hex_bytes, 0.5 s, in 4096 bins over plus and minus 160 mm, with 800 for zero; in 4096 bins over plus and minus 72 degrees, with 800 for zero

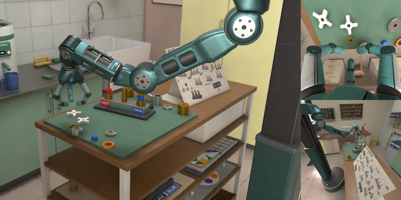R -276 465 1156, 0 100 0, 32 0 -95, 34, tips 0 -25 136, 22 13 137, -22 13 137. Base. Camera 568, 1 35 94, 100 -4 0

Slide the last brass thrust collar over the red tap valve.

801803A6B800800800C48800800800800800800800800800800800800
